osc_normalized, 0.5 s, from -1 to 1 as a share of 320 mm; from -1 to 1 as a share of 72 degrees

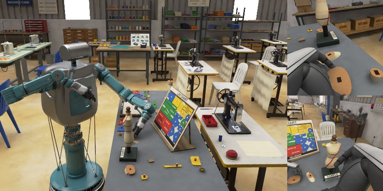R 489 -198 335, 1 58 -82, 100 0 1, 41, tips 15 8 125, 15 85 126, 6 43 74. L 581 80 15, -42 -40 -82, -68 73 -1, 47, tips 15 -5 124, 15 -89 125, 7 -43 71. Base. Camera 1617 -1111 854, -59 74 -33, 78 62 1

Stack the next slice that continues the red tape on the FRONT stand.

[0.000, 0.000, 0.000, 0.000, 0.000, 0.000, 0.15, 0.000, 0.000, 0.000, 0.000, 0.000, 0.000, 0.000, 0.000, 0.000, 0.000, 0.000, 0.025, 0.000, 0.000, 0.000, 0.34, -0.002, -0.009, 0.000, -0.002, 0.006, 0.000, 0.000, 0.000, -0.019, 0.000, 0.000, 0.000]
